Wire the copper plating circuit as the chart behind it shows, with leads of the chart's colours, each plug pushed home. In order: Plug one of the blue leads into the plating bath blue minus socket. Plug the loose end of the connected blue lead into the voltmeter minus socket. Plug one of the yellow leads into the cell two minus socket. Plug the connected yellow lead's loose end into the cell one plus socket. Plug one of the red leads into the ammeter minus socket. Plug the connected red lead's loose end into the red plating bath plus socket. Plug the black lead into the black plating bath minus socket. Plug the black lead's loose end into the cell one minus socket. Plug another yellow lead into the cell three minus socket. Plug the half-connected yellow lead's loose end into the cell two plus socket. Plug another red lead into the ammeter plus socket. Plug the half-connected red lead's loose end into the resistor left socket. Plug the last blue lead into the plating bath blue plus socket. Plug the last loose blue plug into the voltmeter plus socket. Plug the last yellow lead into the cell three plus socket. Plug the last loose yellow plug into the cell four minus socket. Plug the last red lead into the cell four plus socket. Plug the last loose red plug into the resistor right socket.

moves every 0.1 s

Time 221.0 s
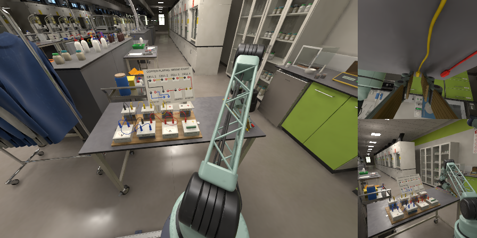C539 R629654420510551414599500511026e584534412

hold
hold
hold
hold
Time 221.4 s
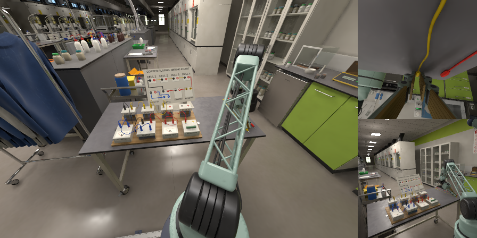C539 R629654420510551414599500511013e584534412

hold
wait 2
R500495500
R500489500
R496480499501499501500
